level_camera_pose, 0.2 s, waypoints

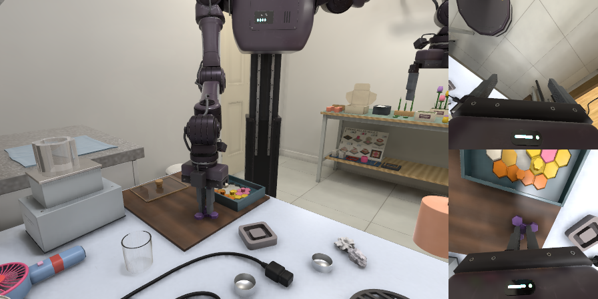R -49 339 591, 0 100 0, 92 0 -39, 11. L 579 65 717, 0 100 0, 100 0 -5, 110. Base. Camera 370, 0 29 96, 100 0 0
R488585398500600500592500461011 L645516429500600500600500495110 B500500500

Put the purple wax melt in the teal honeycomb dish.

R488579398500600500592500461000
